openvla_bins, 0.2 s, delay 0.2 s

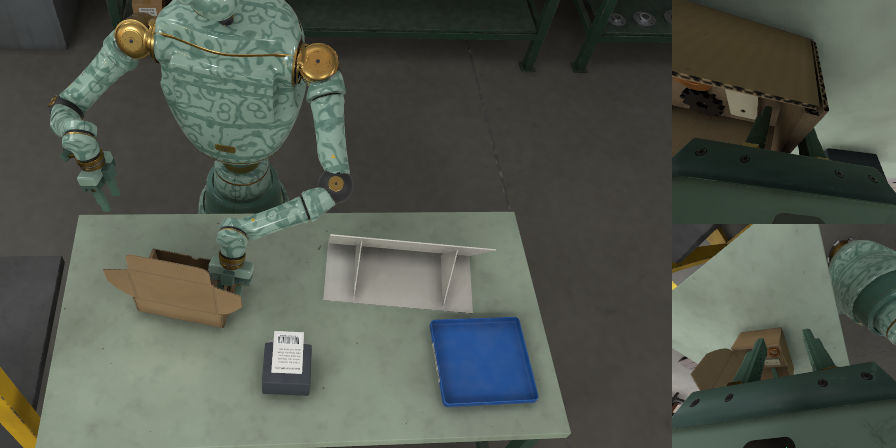R -598 -66 1837, 14 71 69, 17 -70 69, 51. L -290 206 1877, -14 86 49, 98 18 -3, 34. Base. Camera 1699, 7 -58 -81

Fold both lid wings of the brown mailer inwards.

134 135 96 132 129 128 119 132 101 111 128 129 129 79 128 128 128
